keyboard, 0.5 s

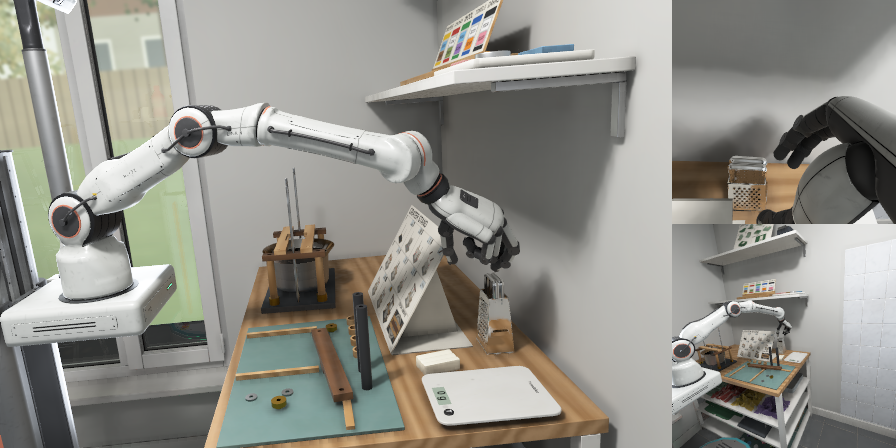R 267 322 1026, 6 90 42, 96 7 -28, 66, tips 21 23 177, 34 109 178, 9 111 178, -14 57 94, -31 55 85. Base. Camera 554, -2 21 98, 100 8 0

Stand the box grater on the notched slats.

> d41 f20 w30 k4 q14 l13 x1
